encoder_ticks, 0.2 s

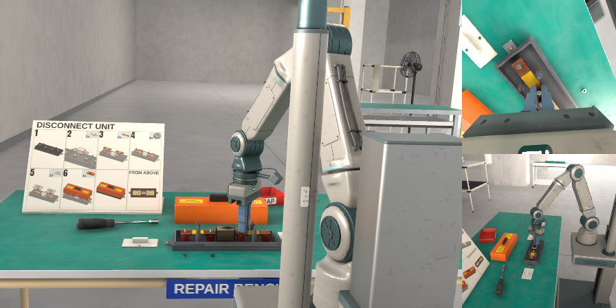R joints -16 18 9 122 -4 40 -31, 432 164 900, -1 0 -100, -86 51 0, 9. Torso joints 469. Base. Camera -860 358 1339, 98 -12 -18, -11 -99 4
1866,2257,2149,3437,2002,2503,1690,9,469,0,0,2048

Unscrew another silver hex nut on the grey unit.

1931,2264,2222,3433,1963,2505,1393,0,469,0,0,2048
